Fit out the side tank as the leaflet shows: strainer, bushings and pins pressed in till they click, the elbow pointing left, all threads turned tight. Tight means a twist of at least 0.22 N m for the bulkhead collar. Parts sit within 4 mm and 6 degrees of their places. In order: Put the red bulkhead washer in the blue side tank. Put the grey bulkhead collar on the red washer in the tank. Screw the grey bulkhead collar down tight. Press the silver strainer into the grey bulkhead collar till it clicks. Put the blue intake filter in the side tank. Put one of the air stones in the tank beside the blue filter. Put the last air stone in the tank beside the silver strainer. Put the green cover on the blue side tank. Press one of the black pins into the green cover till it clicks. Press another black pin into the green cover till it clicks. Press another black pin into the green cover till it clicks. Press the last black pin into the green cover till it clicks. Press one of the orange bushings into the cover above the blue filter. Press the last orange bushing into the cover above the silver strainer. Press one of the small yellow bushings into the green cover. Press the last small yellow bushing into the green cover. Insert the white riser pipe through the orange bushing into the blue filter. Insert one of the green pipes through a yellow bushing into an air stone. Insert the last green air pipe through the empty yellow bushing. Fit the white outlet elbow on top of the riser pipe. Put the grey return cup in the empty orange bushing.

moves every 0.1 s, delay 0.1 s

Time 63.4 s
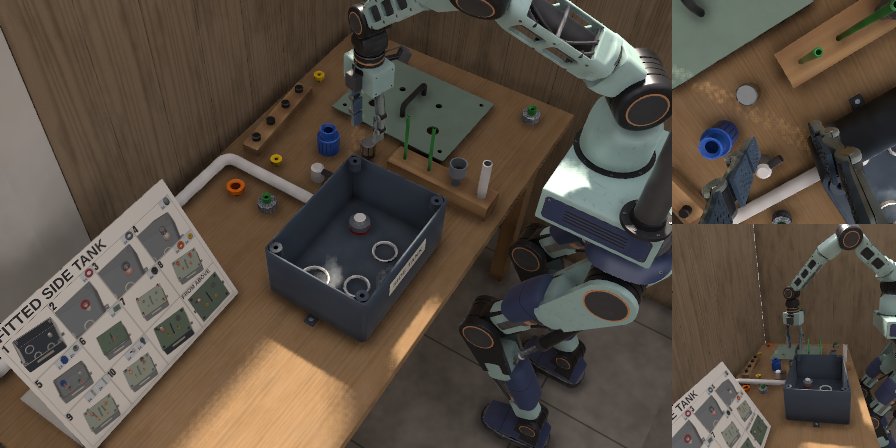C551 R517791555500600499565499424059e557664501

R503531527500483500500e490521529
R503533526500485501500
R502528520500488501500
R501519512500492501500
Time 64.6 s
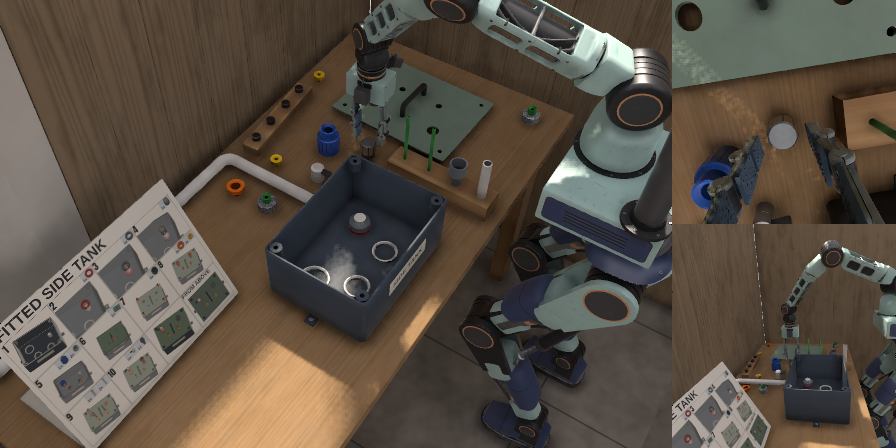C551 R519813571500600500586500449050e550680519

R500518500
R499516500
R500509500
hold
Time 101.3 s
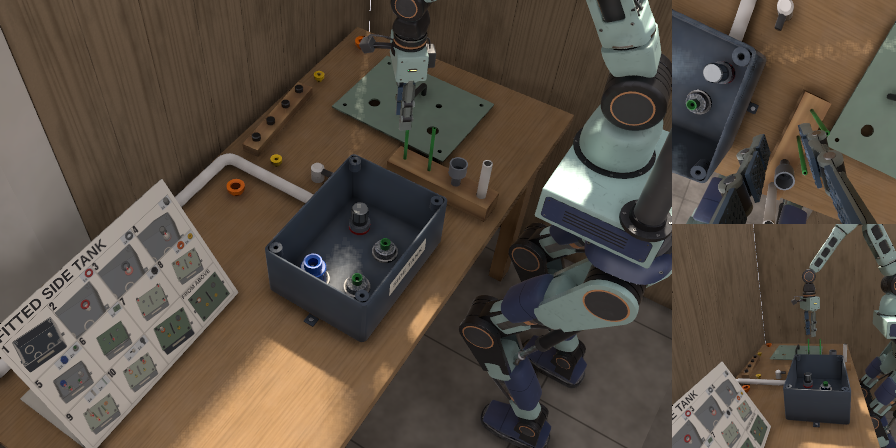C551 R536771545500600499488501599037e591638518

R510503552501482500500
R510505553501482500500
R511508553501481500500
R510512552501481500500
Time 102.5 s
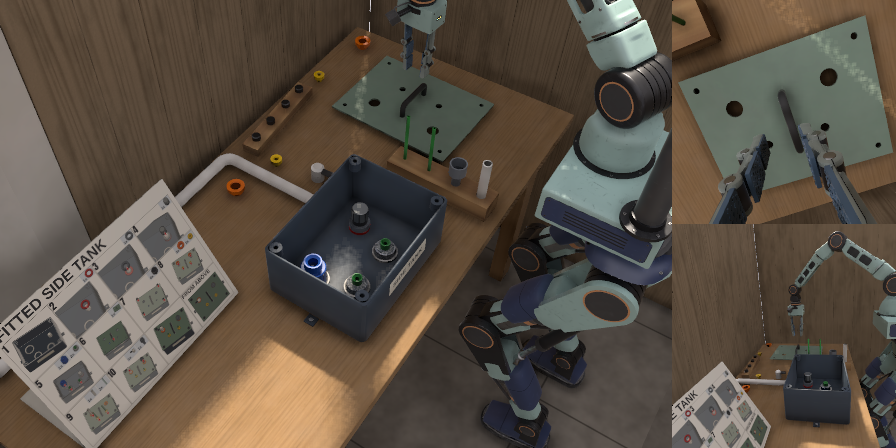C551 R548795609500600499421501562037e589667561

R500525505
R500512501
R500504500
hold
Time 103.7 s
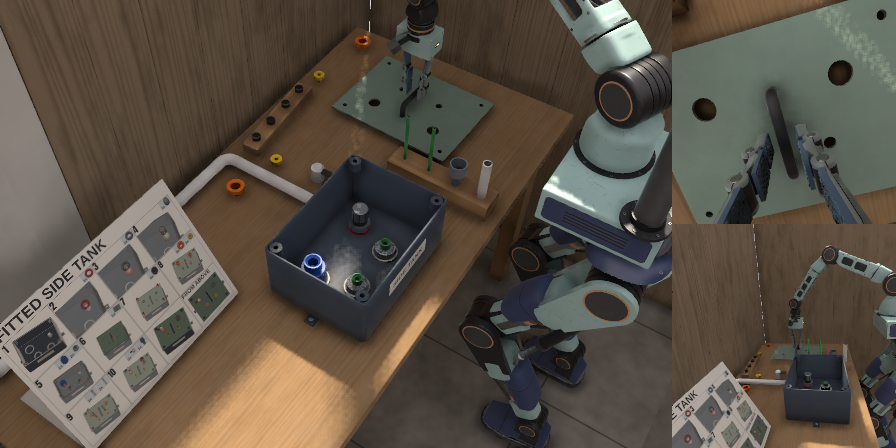C551 R548813611499600500420500560028e586677567

hold
hold
R500500501500500500472
hold
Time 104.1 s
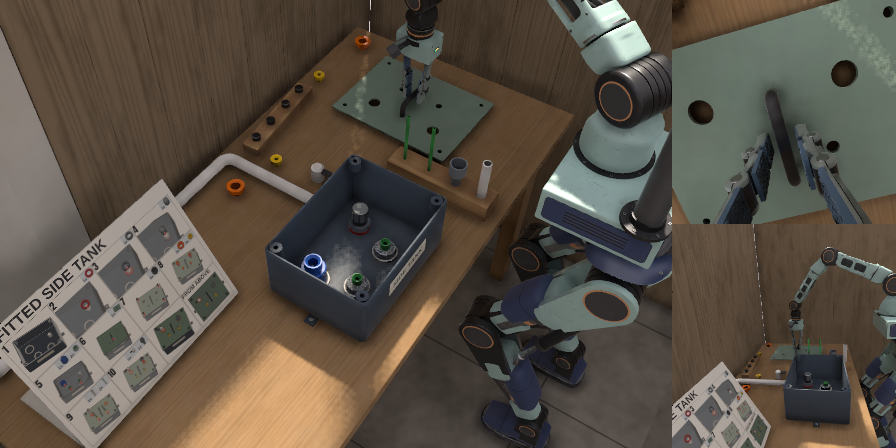C551 R548815610499600500420500560028e586679567

R500500500
hold
hold
hold
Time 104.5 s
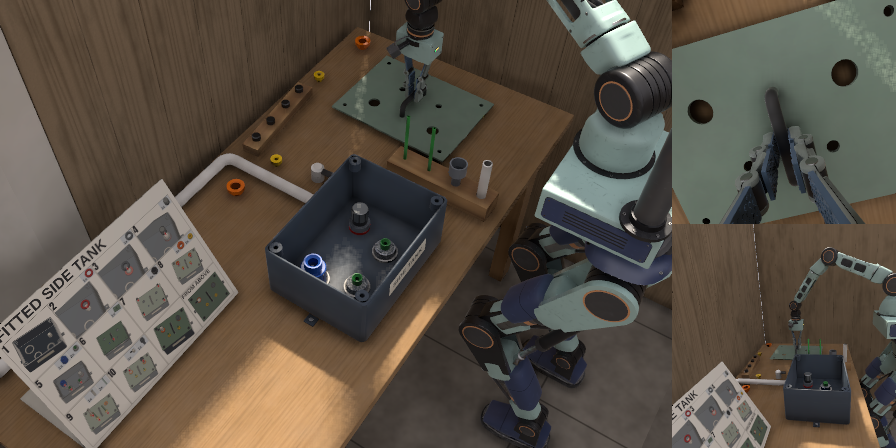C551 R548816611499600500420500560013e586679567

hold
hold
R500486500
R500471500
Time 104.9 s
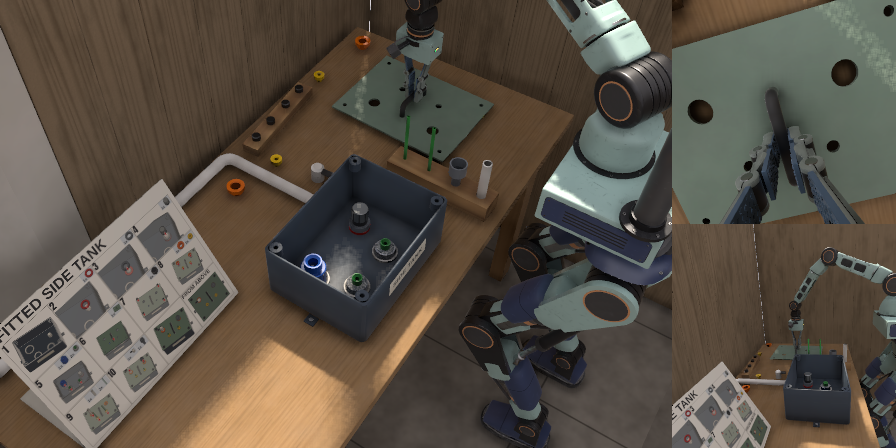C551 R548815610500600499420500560013e586679567

R500455501
R500447500e509467482
R500442500
R500442498
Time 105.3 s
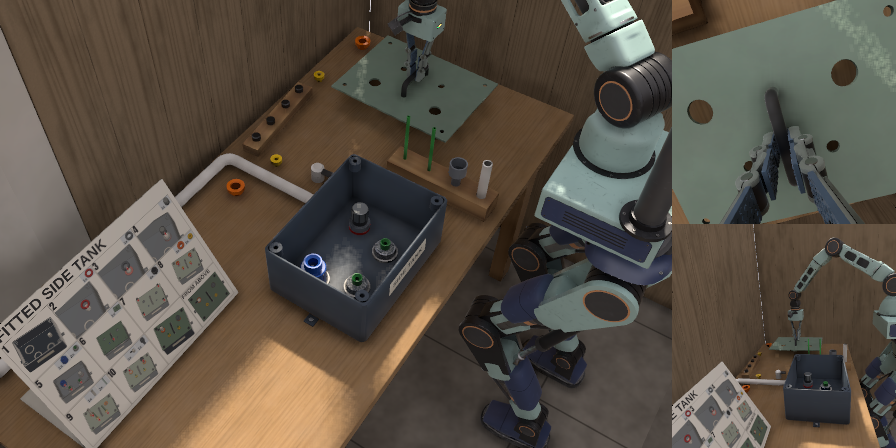C551 R548796611499600500420500560013e589668562

R499444495500502500500
R496446489500505500500
R493450479500508500500
R491454470500510500500
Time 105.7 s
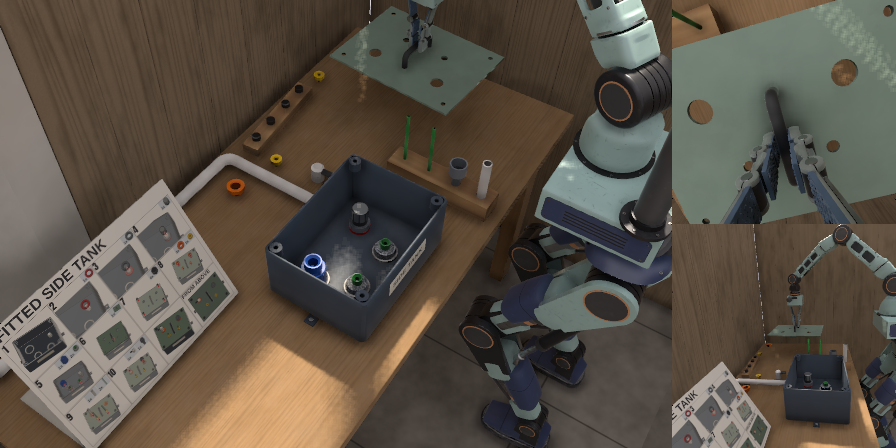C551 R547772607499600500423499564013e594654553

R488461461500513500500
R487469456499515500500
R485476452499516499500
R485480450499517500500
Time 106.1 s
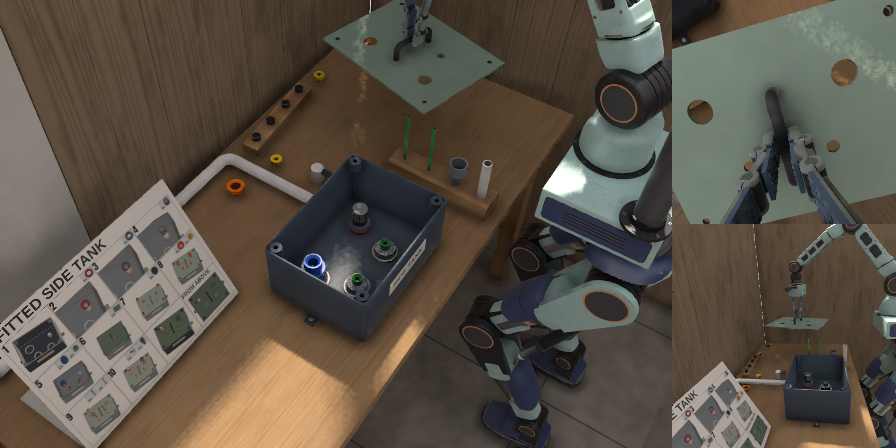C551 R542757590499600500438499578013e597643538

R485486449499518500500
R484490448499518500500
R483494447499518500500
R484496446499519500500
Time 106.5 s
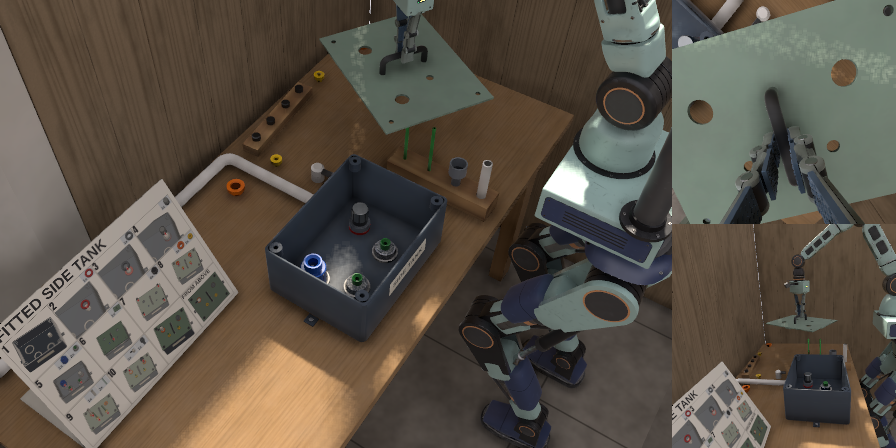C551 R534752565500600500465500594013e598636523

R484499446499519500500
R484502447499518500500
R484505448500518500500
R484508447499519500500
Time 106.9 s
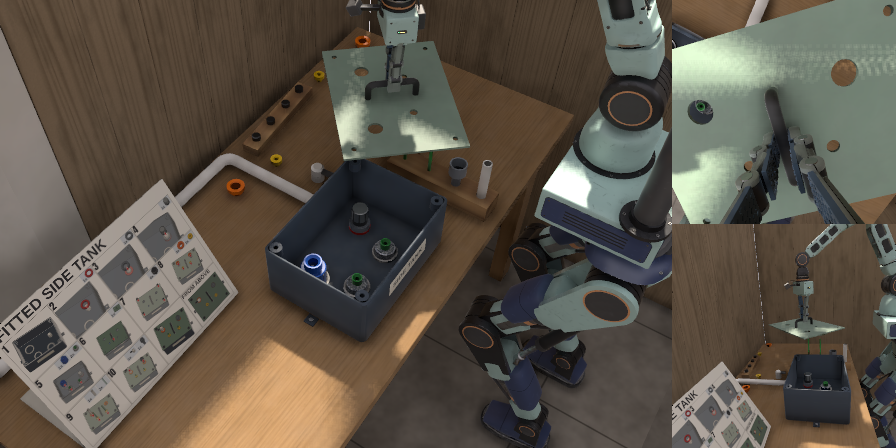C551 R528753541500600501494499600013e596635514

R484510448499518500500
R485512449499518500500
R485514448499518501500
R485516450499517501500
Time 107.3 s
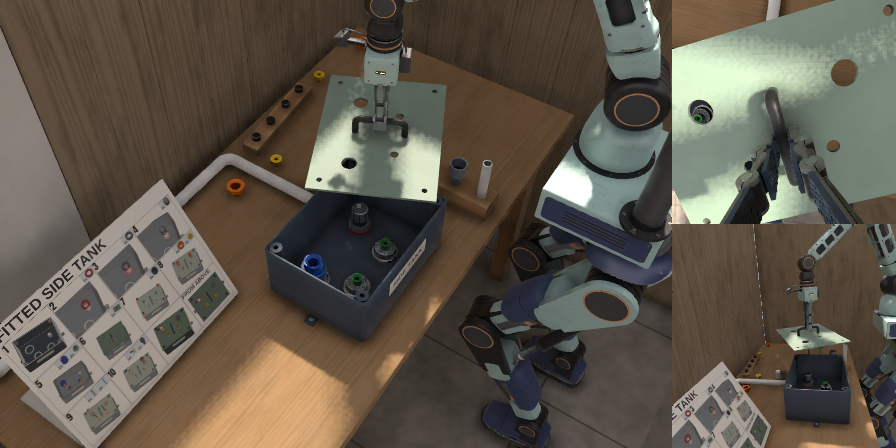C551 R522758522500600500518500598013e592636509

R485520451499517500500
R485522453500517500500
R487524454500516500500
R488524458499514501500e479513478
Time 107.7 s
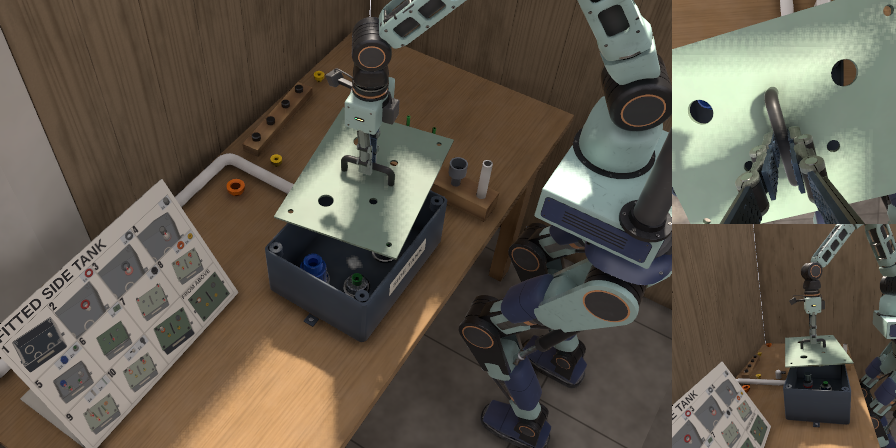C551 R515767501501600501544499590013e584640501

R491520469499510501500
R494514480499507501500
R497506491
R499500498500501500500
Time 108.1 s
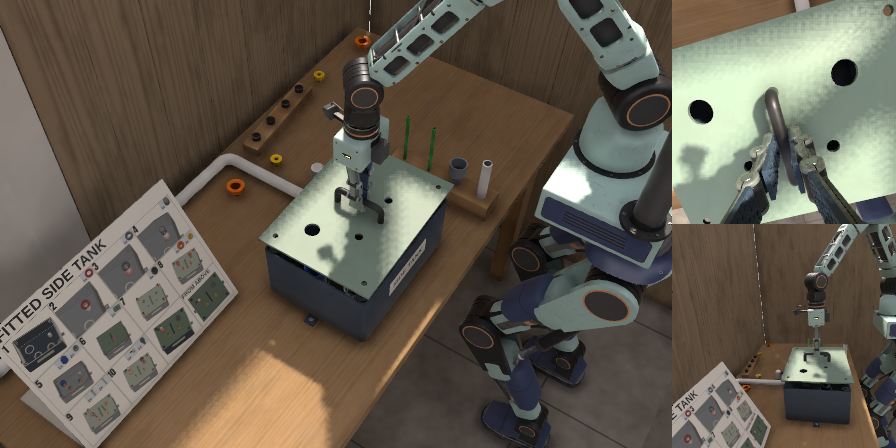C551 R512776488500600500556500583013e576645493

R500498500
hold
hold
hold
R500505500
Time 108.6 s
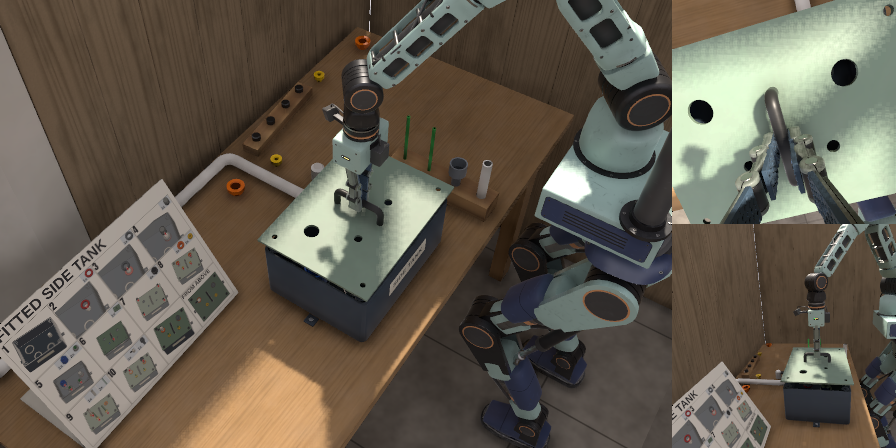C551 R512776488500600500556500583013e576645493

R501512500
R501514500
R500511500
R500509500
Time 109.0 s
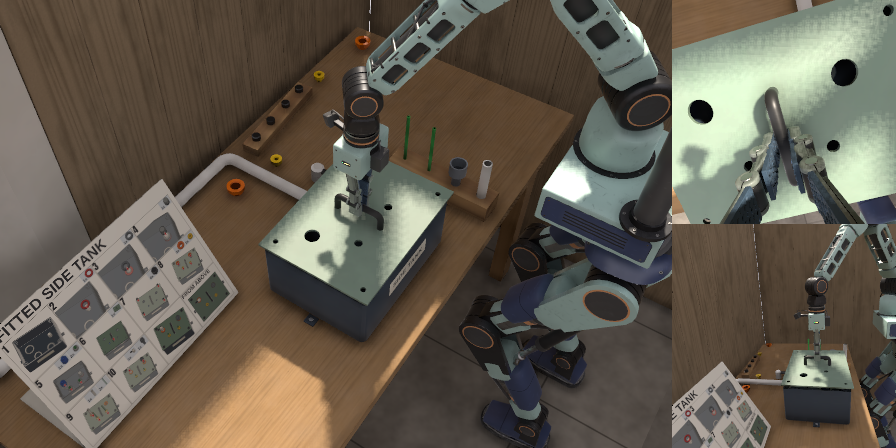C551 R512780488500600500556500583013e573647493

R500508500
hold
R500502500
hold
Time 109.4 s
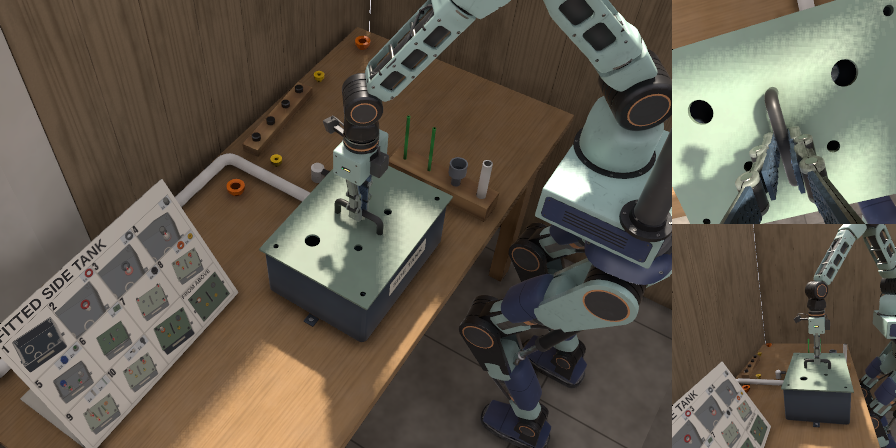C551 R512783488500600500556500583013e571649493

hold
R500503500500501500514
hold
R500502500500500500500
hold
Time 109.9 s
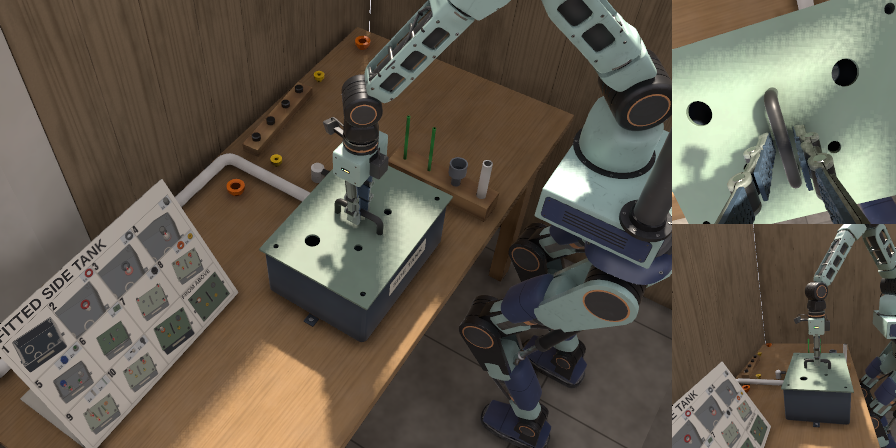C551 R512784488500600500557500582027e571649493

hold
hold
R500487501
R499475502
R495471509500500501500
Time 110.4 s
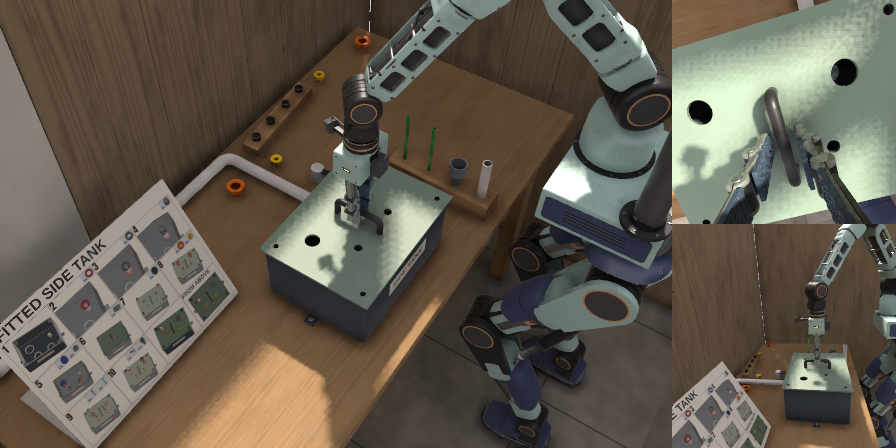C551 R512782488500600500556500583027e572648493

R488474518501499502517
R480483530502499503500
R475492538503499504500
R472502543503499504500
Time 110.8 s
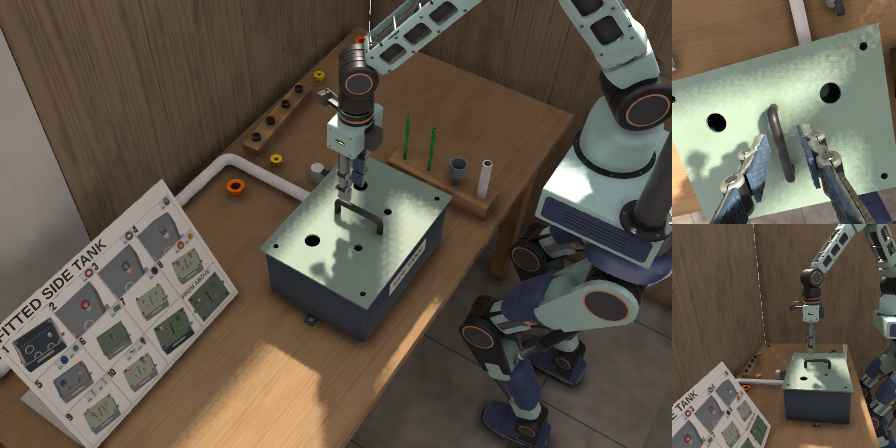C551 R507771496496600501556501583041e576645496

R470508545503499504500
R470512544504499505500
R471514543504498506500
R472516543503498506500
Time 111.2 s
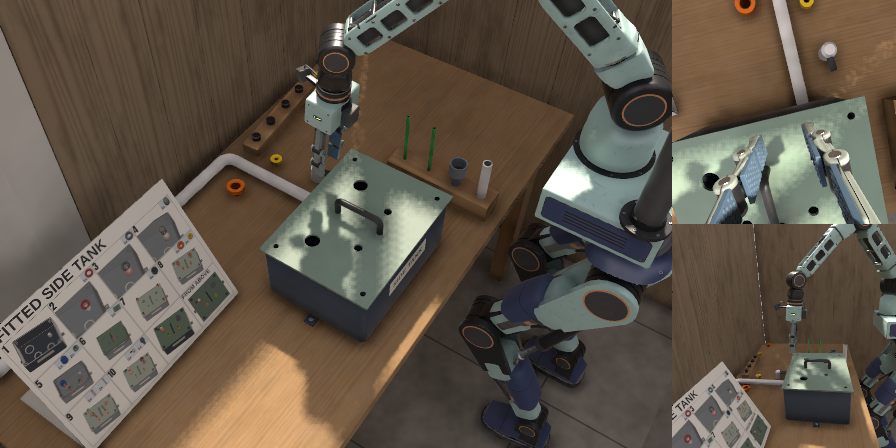C551 R494774515491599506554500584044e570650502

R472518543503499505500
R471519543503499505500
R472520541503499506500
R473521541503499506500
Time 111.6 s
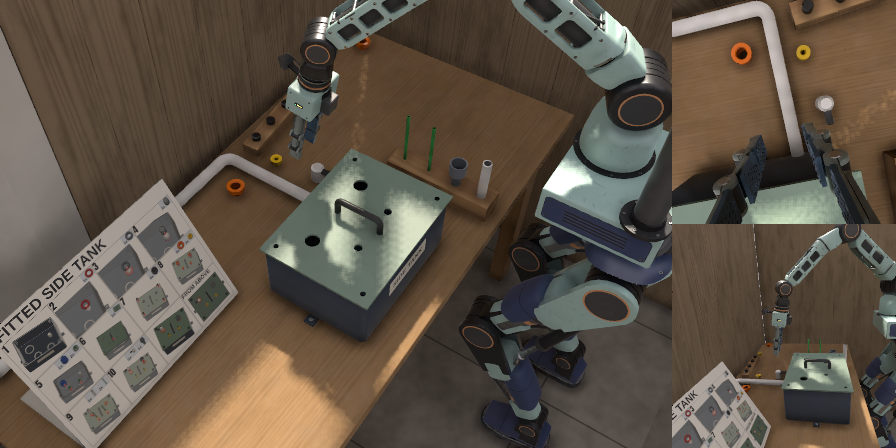C551 R480782536483598510552501585044e560662513

R472521541504498506500
R472522541504498505500
R472523541503499505500
R473524540503499506500
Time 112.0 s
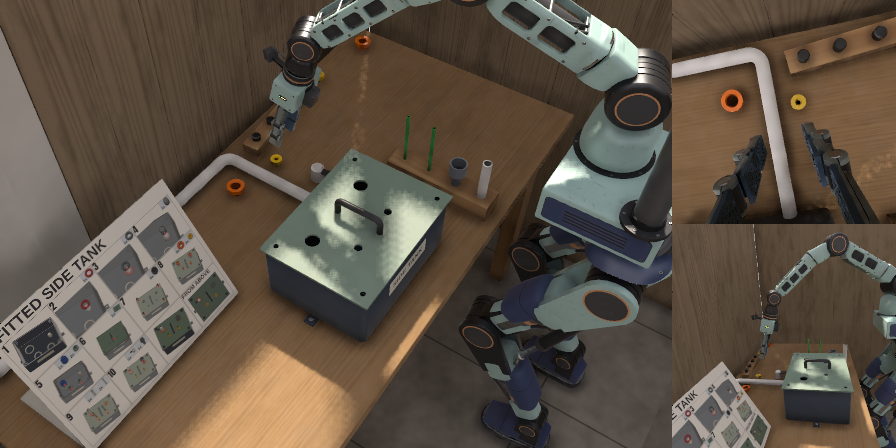C551 R468792554476596514550500586044e553677522

R473523539503499506500
R474523538503499506500
R476522536503498505500
R481518528502499504500
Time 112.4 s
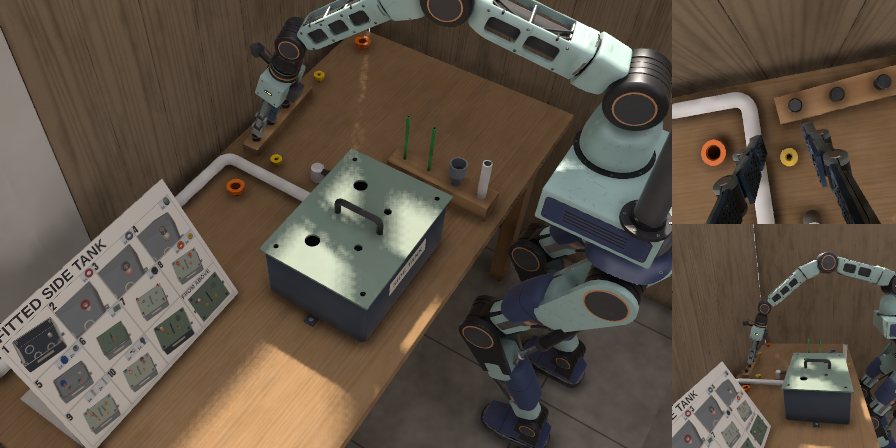C551 R458801569470594517549500587044e550690529

R486512518501499503500
R492506508
R498502503501500502500
hold
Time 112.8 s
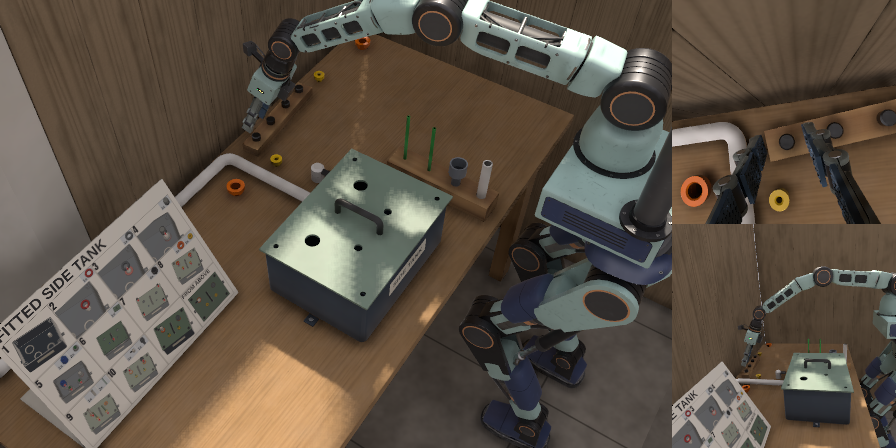C551 R452806578467593517548501588044e549703534

hold
R499508499500500500492
R498517499
R498521499
